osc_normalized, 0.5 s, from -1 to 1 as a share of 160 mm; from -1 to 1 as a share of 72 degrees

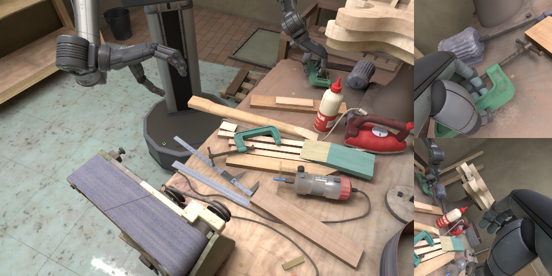R 651 -24 1037, 23 58 -78, -33 80 50, 63, tips 18 15 148, 25 96 149, 5 96 149, -15 97 145, -33 98 130. L 323 591 727, 6 1 -100, -37 -93 -3, 19, tips 20 -41 147, 25 -79 149, 5 -77 149, -15 -76 145, -33 -73 129. Camera 1290 9 1495, -66 5 -75, 16 99 -7

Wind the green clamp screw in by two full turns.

[0.074, 0.090, -0.069, -0.001, -0.045, 0.021, -0.09, 0.000, 0.000, 0.000, 0.000, 0.000, 0.000, 0.000, 0.000, 0.000, 0.000, 0.000, 0.000, 0.000, 0.000, 0.000, 0.106, -0.332, 0.347, 0.054, -0.227, -0.255, 0.93, 0.000, 0.000, 0.000, -0.001, 0.011, -0.002, 0.000, 0.000, 0.000, 0.000, 0.000, 0.000, 0.000, 0.000, 0.000]
